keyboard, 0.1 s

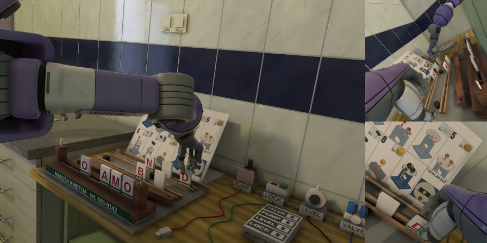R 54 364 931, 0 100 -1, 61 1 79, 24, tips 15 26 124, 24 66 126, 6 65 125, -10 40 66. L -407 255 1083, 30 95 -4, -94 30 12, 36, tips 15 -21 124, 24 -72 126, 7 -73 125, -10 -40 66. Base. Camera 446, 2 21 98, 99 -11 0

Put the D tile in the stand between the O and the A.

R> f2 x7 thumb 0 1 0 index 0 -2 0 middle 0 -1 0
